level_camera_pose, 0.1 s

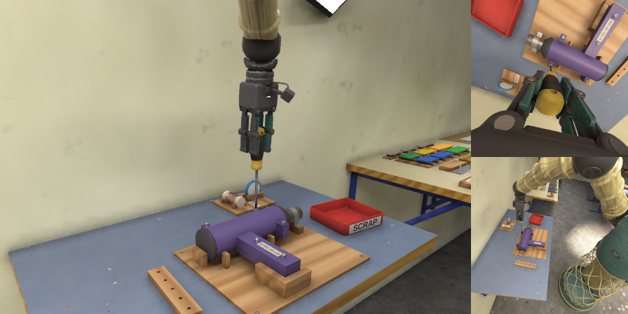R 51 188 844, -3 100 5, -70 1 -71, 31. Base. Camera 411, 0 25 97, 100 -1 0
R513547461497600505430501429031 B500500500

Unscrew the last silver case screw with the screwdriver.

R513548461495600503469501405022
